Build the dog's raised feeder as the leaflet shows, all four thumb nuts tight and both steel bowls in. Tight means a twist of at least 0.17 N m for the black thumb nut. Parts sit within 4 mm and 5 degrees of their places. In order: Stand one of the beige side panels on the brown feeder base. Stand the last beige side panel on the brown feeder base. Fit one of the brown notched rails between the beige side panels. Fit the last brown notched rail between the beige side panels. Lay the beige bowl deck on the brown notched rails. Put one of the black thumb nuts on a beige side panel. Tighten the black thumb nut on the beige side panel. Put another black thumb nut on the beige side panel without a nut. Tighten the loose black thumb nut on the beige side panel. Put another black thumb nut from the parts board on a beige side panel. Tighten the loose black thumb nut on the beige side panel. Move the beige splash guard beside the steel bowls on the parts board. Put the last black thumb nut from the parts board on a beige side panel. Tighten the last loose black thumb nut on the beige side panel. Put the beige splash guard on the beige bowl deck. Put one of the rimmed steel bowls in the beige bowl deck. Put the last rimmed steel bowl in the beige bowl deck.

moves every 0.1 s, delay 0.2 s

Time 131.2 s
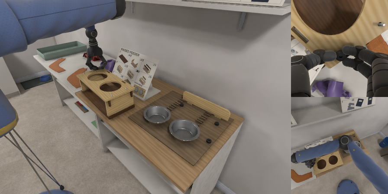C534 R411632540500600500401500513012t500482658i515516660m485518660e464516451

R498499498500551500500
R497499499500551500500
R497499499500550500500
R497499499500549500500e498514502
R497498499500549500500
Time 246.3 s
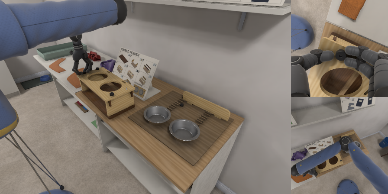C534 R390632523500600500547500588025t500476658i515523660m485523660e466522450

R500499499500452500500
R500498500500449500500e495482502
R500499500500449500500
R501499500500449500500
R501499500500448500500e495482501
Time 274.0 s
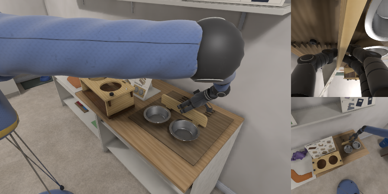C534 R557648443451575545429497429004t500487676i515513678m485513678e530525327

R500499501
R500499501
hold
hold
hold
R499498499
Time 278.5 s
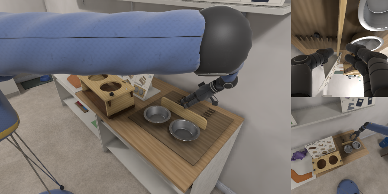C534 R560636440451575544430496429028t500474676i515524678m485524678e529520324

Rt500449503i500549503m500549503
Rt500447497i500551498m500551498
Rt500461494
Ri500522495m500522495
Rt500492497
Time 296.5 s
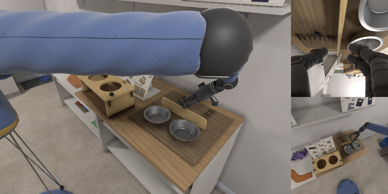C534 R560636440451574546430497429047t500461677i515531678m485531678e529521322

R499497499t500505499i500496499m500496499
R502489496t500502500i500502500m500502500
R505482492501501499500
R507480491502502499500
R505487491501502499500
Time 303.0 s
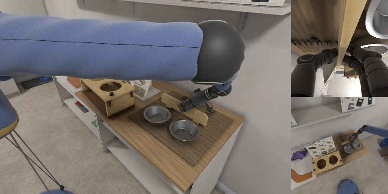C534 R557647444450574546430497429004t500487675i515513677m485513677e529526326

hold
hold
R499498500500500499500
R499500500
R499501500
R498501499
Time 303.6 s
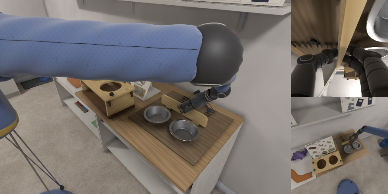C534 R557649444451574546430498429004t500487675i515513677m485513677e529527327

R498501499
R499501499
R499502500
R498502500
hold
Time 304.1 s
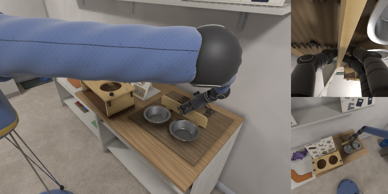C534 R558651444451574546430498429004t500487675i515513677m485513677e529528327

hold
R499498499
hold
hold
hold
R498500500499500500500
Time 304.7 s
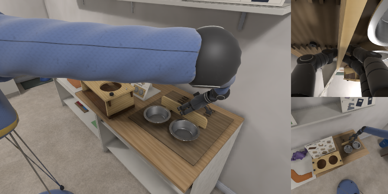C534 R557652443451574546430498429004t500487675i515513677m485513677e529529327

R498502500
R498503500
R498502500t500517492i500487494m500486494
R499500500t500506498i500495499m500495499
Rt500499500i500501500m500501500
Rt500498500i500502500m500502500
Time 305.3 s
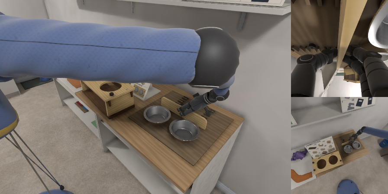C534 R557654444451574545430497429004t500487676i515513677m485513677e529530329

Rt500497500i500503500m500503500
Rt500496500i500504500m500504500
Rt500490500i500509500m500509500
Ri500507500
hold
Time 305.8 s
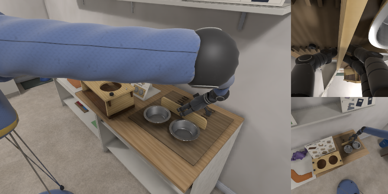C534 R557654444451574545430497429011t500483676i515517678m485517678e529530329

hold
Ri500501500
hold
hold
R501488497
R504476494
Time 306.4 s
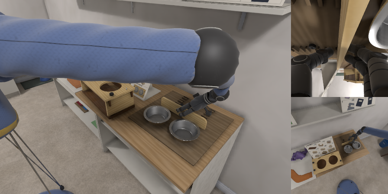C534 R557654444451574546430497429028t500474676i515524678m485525678e529530329

R505466492
R504464492
R503468495
R501475498
R499486500
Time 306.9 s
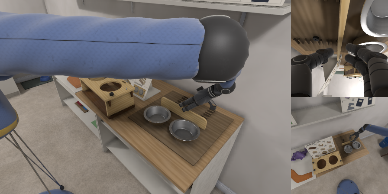C534 R560640441452574546429498429028t500474676i515524678m485525678e529524324

hold
hold
hold
Rt500499501i500501501
Rt500490504i500510503m500509503
Rt500470507i500530506m500530506
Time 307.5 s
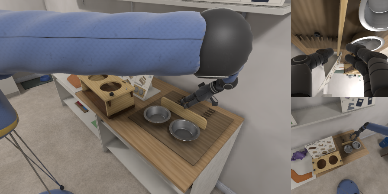C534 R560636440451574546430497429028t500474676i515524678m485525678e529521323

Rt500451504i500546503m500546504
Rt500449498i500555497m500555497
Rt500464494m500539494
Rt500481495i500522495m500522495
Rt500489496
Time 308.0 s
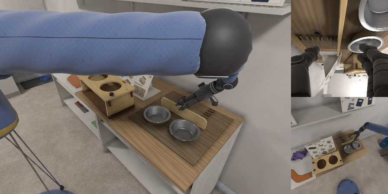C534 R560636440451574546430497429118t500428682i515568683m485568683e529521323

Rt500494498
Rt500497499
Rt500501500
Rt500501500
Rt500501500
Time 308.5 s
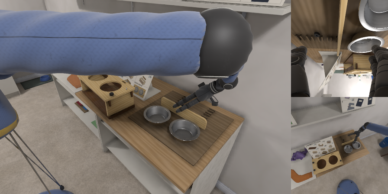C534 R560636440451574545430497429152t500406676i515590678m485590678e529521323

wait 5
Rt500505500i500496500m500496500
Rt500512500i500488500m500488500
Rt500512500
Rt500510499i500490499m500490499
Rt500508499i500490499m500490499
Rt500506500i500489500m500489500
Rt500506500i500488500m500488500
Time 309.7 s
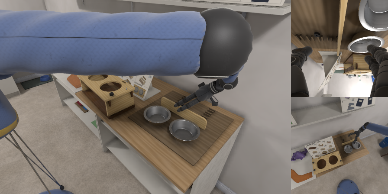C534 R560636440451574546430497429134t500421677i515577678m485578678e529521323

Rt500506500i500488500m500488500
Rt500507500i500488500m500488500
Rt500508500i500488500m500488500
Rt500509500i500488500m500488500
Rt500509500i500488500m500488500
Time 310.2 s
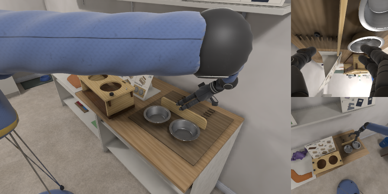C534 R560636440451574546430497429106t500431676i515560678m485560678e529521323

Rt500509500i500488500m500488500
Rt500509500i500488500m500488500
Rt500509500i500488500m500488500
Rt500512500i500488500m500488500
Rt500512500i500494500m500490500
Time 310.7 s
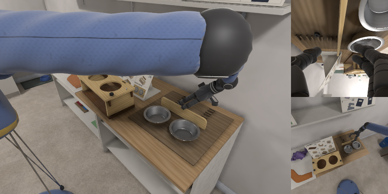C534 R560636440451574546430497429075t500444676i515542678m485542678e529521323

Rt500512500i500495500m500495500
Rt500512500i500496500m500497500
Rt500512500
Rt500505499i500495499m500494499
Rt500502500i500499500m500499500
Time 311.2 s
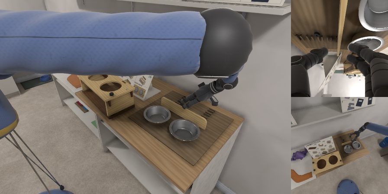C534 R560636440451574546430497429046t500462677i515531678m485530678e529521323

R499496499t500505499i500496499m500496499
R502489495t500513497i500492498m500492498
R505481492501501499500t500501500i500499500m500501500e499492495
R507479490t500497501i500504501m500504501
R505485491502501499500
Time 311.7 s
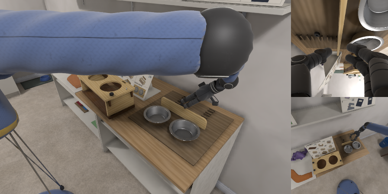C534 R561634440451574546430497429030t500473675i515525677m485525677e529520322

R499504498501501499500t500498501
R494522505
R492525508
R494518505
R495506502
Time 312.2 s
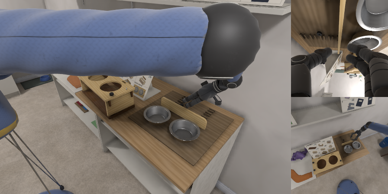C534 R562633438453574548428500430036t500470676i515528678m485528678e529520319

R497500500
hold
hold
hold
hold
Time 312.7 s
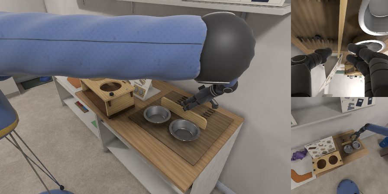C534 R561639439453574548428500430036t500470677i515528678m485528678e529522320

hold
R495508502
R492518505501500499500
R491524507
R491523507501500499500
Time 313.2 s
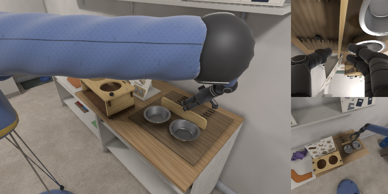C534 R561640440453574548428500430036t500470677i515528678m485528678e529523321

R492520506
R494517503
R496508502
hold
hold
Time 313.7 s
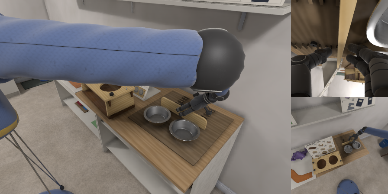C534 R557652443454574548429501430036t500470677i515528678m485528678e529529324

Rt500504500i500496500m500496500
Rt500505500i500495500m500495500
Rt500505500m500495500
Rt500505500i500495500m500495500
Rt500505500i500495500m500495500
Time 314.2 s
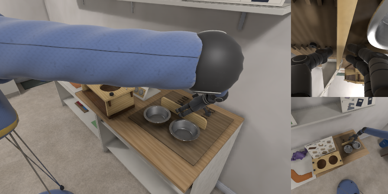C534 R557653443454574549428501430030t500473676i515526678m485526678e529530324

Rt500505500i500495500m500495500
Rt500505500i500495500m500495500
Rt500505500i500495500m500495500
Rt500505500i500495500m500495500
Rt500505500i500495500m500495500
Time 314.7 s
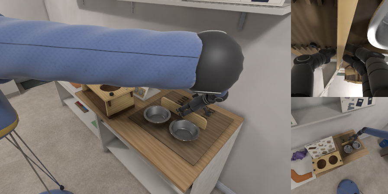C534 R557653443454574549428501430016t500480676i515519678m485519678e529530324

Rt500502500i500495500m500495500
Ri500499500m500499500
Rt500509496i500494497m500493497
Rt500519491i500487494m500487494
Rt500525487i500482491m500482491
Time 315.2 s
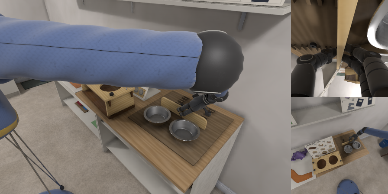C534 R557653443454574549428501430007t500484677i515514679m485514679e529530324

hold
Ri500482492m500482492
hold
hold
R499494500
R498489500
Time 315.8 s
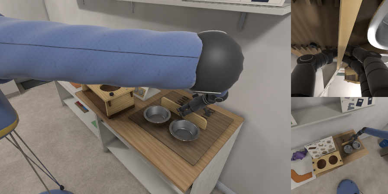C534 R557653443454574549428501430004t500486676i515513677m485513678e529530324

R498482499
R499477499
R499471499e501487499
R498468500
R498471500
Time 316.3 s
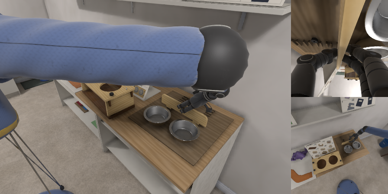C534 R557646443454574549428501430004t500486676i515513677m485513678e529527322

R498479500
R499488500
hold
R499498500
hold
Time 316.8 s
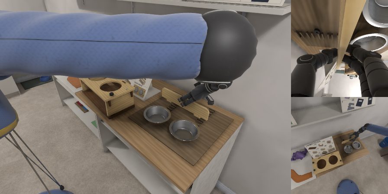C534 R557636443454574549428501430004t500487676i515513677m485513678e529521319

hold
hold
R499505500499498501500
R500513500498498503500
R499519501498498502500
R499521500
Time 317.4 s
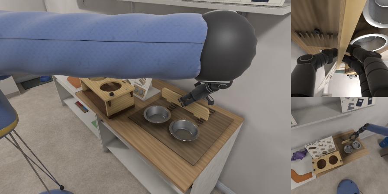C534 R557637443453574548429500430004t500487676i515513677m485513678e529521321

R499518500
R498515499
R498507499
hold
hold
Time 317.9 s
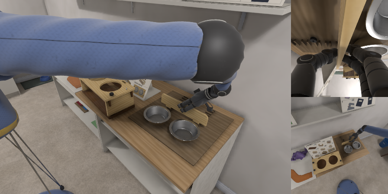C534 R557647444450574546431498428004t500487676i515513677m485513678e530526327

hold
hold
R500499500500501500500
R500500500
R499501500499501500500
R499501500
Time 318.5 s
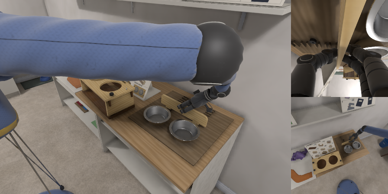C534 R557648444451574546430498429004t500487676i515513677m485513678e530527327

R499502500500500500500
R499502500
R498502500
R498502499
hold
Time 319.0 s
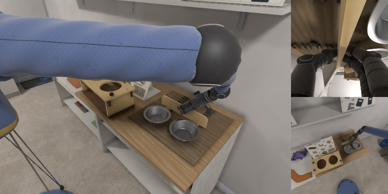C534 R558650444451574546430497429004t500487676i515513677m485513678e529528328

hold
hold
R498500500
R497502500
R497503499
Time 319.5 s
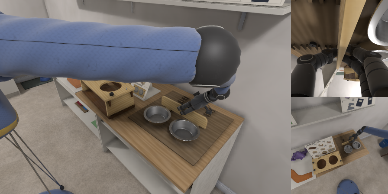C534 R557651444451574546430497429004t500487676i515513677m485513678e529529328

R498502499t500517492i500487495m500486494
Rt500506497i500495498m500495498
Rt500499500i500501500m500501500
Rt500498500i500502500m500502500
Rt500497500i500503500m500503500
Rt500496500i500504500m500504500
